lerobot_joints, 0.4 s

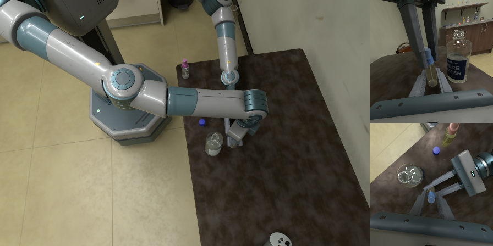R joints 82 -1 -89 36 -95 84 -143, 787 -28 89, 0 0 -100, 1 100 0, 35. L joints 53 24 -79 73 -43 1 -78, 791 -34 38, 61 -75 -26, -77 -63 0, 32. Torso joints 659. Camera 834 -349 903, -27 28 -92, 79 61 -4
{"right_j1.pos": 82.4, "right_j2.pos": -0.6, "right_j3.pos": -89.4, "right_j4.pos": 35.6, "right_j5.pos": -94.9, "right_j6.pos": 84.1, "right_j7.pos": -142.8, "right_grip.pos": 28, "left_j1.pos": 53.3, "left_j2.pos": 24.0, "left_j3.pos": -79.2, "left_j4.pos": 72.5, "left_j5.pos": -43.1, "left_j6.pos": 1.4, "left_j7.pos": -78.2, "left_grip.pos": 25, "t1.pos": 659.3}

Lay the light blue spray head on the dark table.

{"right_j1.pos": 82.3, "right_j2.pos": -0.5, "right_j3.pos": -88.9, "right_j4.pos": 35.9, "right_j5.pos": -95.6, "right_j6.pos": 84.2, "right_j7.pos": -86.2, "right_grip.pos": 28, "left_j1.pos": 53.3, "left_j2.pos": 24.0, "left_j3.pos": -79.3, "left_j4.pos": 72.5, "left_j5.pos": -43.1, "left_j6.pos": 1.4, "left_j7.pos": -78.2, "left_grip.pos": 18, "t1.pos": 659.3}
